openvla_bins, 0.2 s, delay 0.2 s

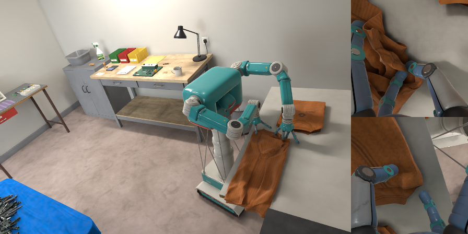R 570 92 1786, 24 81 54, 18 -58 79, 47, tips 0 -30 123, 96 0 108, 0 30 124, -96 0 108. L 732 139 1674, 15 86 49, 76 -42 50, 0, tips 0 1 122, 76 0 122, 0 -12 122, -82 0 119. Base. Camera 2000, -23 -81 -54

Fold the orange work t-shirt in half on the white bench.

128 132 130 129 129 129 95 128 128 128 128 128 128 128 128 128 128 128 128 128 128 128 128 128 128 0 128 128 128 128 128 128 128 128 128 128 128 128 128 128 128
